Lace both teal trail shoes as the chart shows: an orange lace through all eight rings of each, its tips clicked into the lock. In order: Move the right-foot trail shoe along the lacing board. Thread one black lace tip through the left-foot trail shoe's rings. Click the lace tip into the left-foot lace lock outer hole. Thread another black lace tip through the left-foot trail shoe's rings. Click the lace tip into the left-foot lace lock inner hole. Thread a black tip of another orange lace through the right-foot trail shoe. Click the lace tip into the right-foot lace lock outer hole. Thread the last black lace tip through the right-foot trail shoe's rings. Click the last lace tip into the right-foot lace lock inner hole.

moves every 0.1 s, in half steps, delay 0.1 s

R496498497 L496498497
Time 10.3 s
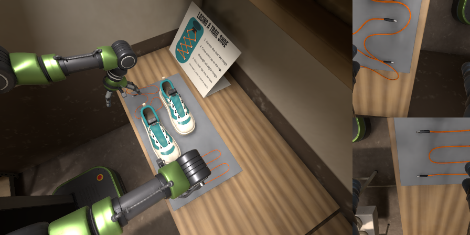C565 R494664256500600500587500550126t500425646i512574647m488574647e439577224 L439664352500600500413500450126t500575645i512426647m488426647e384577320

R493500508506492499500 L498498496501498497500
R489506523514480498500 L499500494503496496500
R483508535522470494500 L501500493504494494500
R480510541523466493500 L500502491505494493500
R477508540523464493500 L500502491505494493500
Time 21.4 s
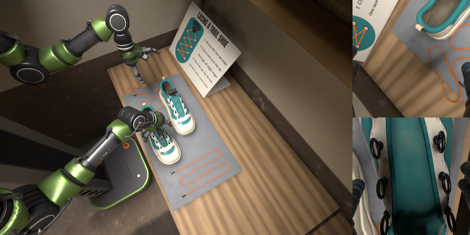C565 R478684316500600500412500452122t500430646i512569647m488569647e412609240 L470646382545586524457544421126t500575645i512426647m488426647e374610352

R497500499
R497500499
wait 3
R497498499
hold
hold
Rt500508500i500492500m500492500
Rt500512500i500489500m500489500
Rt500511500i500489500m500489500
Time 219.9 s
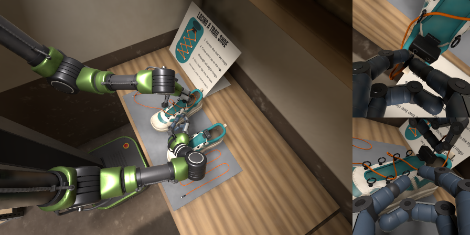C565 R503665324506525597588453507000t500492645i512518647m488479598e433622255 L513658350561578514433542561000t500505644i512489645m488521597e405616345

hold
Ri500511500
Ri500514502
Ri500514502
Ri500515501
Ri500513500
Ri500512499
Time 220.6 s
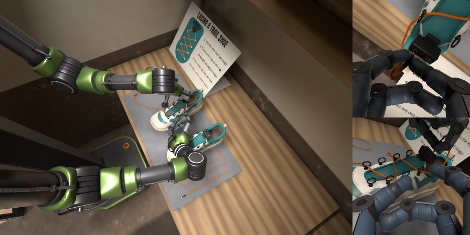C565 R503665324506525597588453507000t500493645i512535648m488479598e433622255 L513658350561578514433542561000t500505644i512489645m488521597e405616345

Ri500512498
hold
Ri500505499
hold
hold
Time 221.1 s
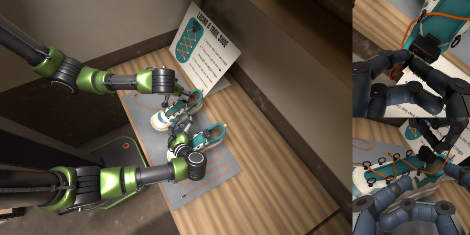C565 R503665324506525597588453507004t500493645i512549647m488479598e433622255 L513658350561578514433542561000t500505644i512489645m488521597e405616345

L496496502
L496492502500502500500
L497492504500514500500
L497492504500528500500
L498496505500540500500
L499496503499544498500
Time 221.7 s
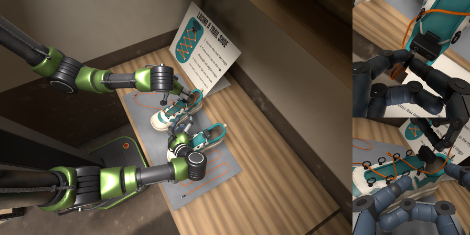C565 R504665324506525597588453507004t500493645i512549647m488479598e433622255 L513657350562578506441542569000t500505644i512489645m488521597e403616346

L499498503499544498500
L500498504499544498500
L502498504500544500500
L502500504500546500500
R495492504502502504500 L501500502502546499500
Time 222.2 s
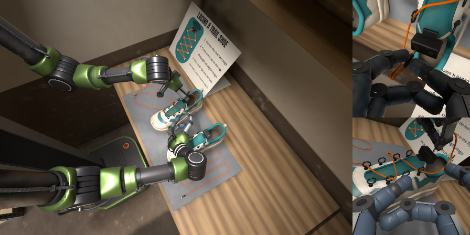C565 R503665324506525597588453507004t500493645i512549647m488479598e433622255 L513657350561578485467542584000t500505644i512489645m488521597e400618349

R493486508502504508500 L499498503501544497500
R492482511502506513500 L501496502499544498500
R492482511500506513500 L501496502500544500500
R492482511500506513500 L501498502500544500500
R492482511502506513500 L501498502500544500500
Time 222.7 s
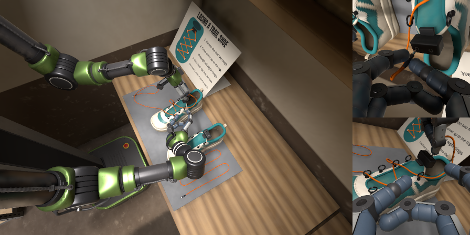C565 R502662326507525597591459504004t500493645i512549647m488479598e432622255 L514657350554578467494542590000t500505644i512489645m488521597e399618350

R493482512502506514500 L501500502499544498500
R493484512502506514500 L503498501499544498500
R493486512501504515500 L501500502500546500500
R493486512501504515500 L503498501502546499500
R494486512501504515500 L502498499502544499500
